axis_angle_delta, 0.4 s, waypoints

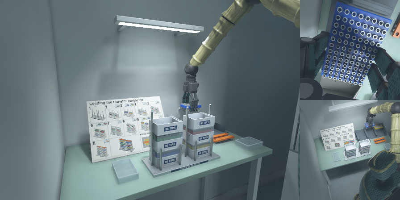R 721 -576 195, 1 -1 -100, -91 41 -1, 73. Base. Camera 216 389 423, 65 -74 -18, -75 -66 0

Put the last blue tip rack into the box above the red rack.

position: -6.9 10.1 8.2; rotation: 0.13 0.98 0.12 0.5; gripper: 6.2
base: 0.0 0.0 0.0
